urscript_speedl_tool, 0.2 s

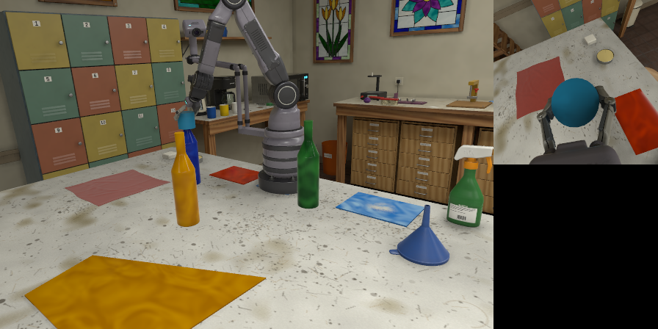R -244 210 1354, -46 67 58, 78 0 63, 64. Camera 481, -1 29 96, 100 5 0

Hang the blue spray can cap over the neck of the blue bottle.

speedl(in_tool([-0.008, 0.001, 0.006, 0.00, 0.00, 0.00]), a=5)
rq_move(86)
